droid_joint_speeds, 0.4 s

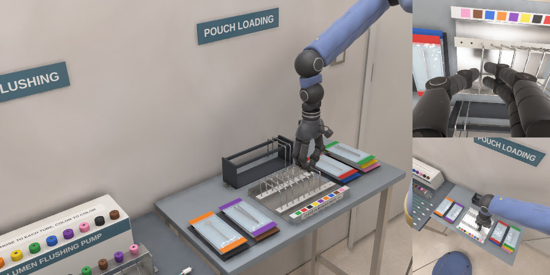R joints 98 49 -123 125 -65 -10 89, 570 -279 102, -1 -1 -100, 29 96 -1, 6, tips 0 -14 177, 15 14 178, -15 13 177. Torso joints 859. Base. Camera 21 936 859, 57 -69 -44, -79 -61 -6

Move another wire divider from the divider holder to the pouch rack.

[0.09, 0.03, 0.06, -0.07, -0.08, 0.14, -0.08, 0.95, 0.000, -0.003, 0.000, 0.000, -0.002, 0.001, 0.000, -0.003, 0.001, 0.000, 0.000, 0.000, 0.000]
